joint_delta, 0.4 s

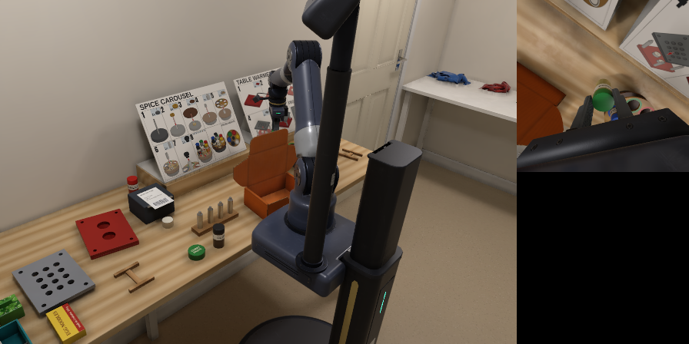R joints 36 43 71 0 66 96, 480 -306 172, -1 0 -100, 75 -67 -1, 37. Torso joints 583. Base. Camera -522 916 902, 57 -65 -50, -73 -68 5

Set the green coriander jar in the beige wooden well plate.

R581548345498606543488
